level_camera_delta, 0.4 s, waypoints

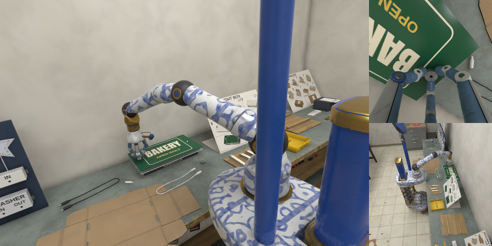R -288 518 922, -1 100 0, -74 0 -67, 20, tips 0 -17 147, 17 9 146, -16 10 146. Base. Camera 594, -4 36 93, 99 10 0

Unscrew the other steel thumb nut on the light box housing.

R500500502500391499486t500515492i482489490m516489490 B500500500
